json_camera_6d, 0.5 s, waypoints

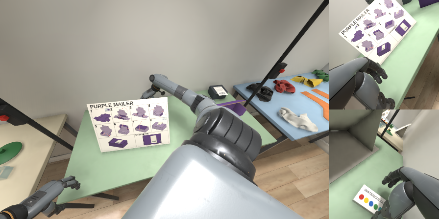R -125 -42 853, -3 68 74, -98 12 -14, 80, tips 17 0 125, 28 94 126, 6 98 125, -13 40 66. L -372 338 425, 0 67 74, -19 73 -66, 48, tips 17 -15 124, 26 -79 124, 6 -79 125, -13 -40 66. Base. Head -51 48. Camera 667, 0 -67 -74
{"right": {"position": [-0.125, -0.042, 0.853], "rotation": [0.185, 0.728, -0.660, -0.982, 0.118, -0.144], "gripper": 0.080, "thumb": [0.017, 0.000, 0.125], "index": [0.028, 0.094, 0.126], "middle": [0.006, 0.098, 0.125], "ring": [-0.013, 0.040, 0.066]}, "left": {"position": [-0.372, 0.338, 0.425], "rotation": [0.981, 0.141, -0.131, -0.192, 0.727, -0.659], "gripper": 0.048, "thumb": [0.017, -0.015, 0.124], "index": [0.026, -0.079, 0.124], "middle": [0.006, -0.079, 0.125], "ring": [-0.013, -0.040, 0.066]}, "base": [0.000, 0.000, 0.000], "head": [-0.885, 0.838]}

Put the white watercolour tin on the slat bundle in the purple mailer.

{"right": {"position": [-0.128, -0.028, 0.869], "rotation": [0.177, 0.729, -0.661, -0.984, 0.112, -0.139], "gripper": 0.076, "thumb": [0.017, 0.001, 0.124], "index": [0.028, 0.094, 0.125], "middle": [0.006, 0.093, 0.125], "ring": [-0.013, 0.040, 0.067]}, "left": {"position": [-0.372, 0.338, 0.425], "rotation": [0.981, 0.141, -0.131, -0.192, 0.727, -0.659], "gripper": 0.048, "thumb": [0.016, -0.015, 0.124], "index": [0.027, -0.079, 0.124], "middle": [0.006, -0.078, 0.124], "ring": [-0.013, -0.040, 0.066]}, "base": [0.000, 0.000, 0.000], "head": [-0.884, 0.838]}
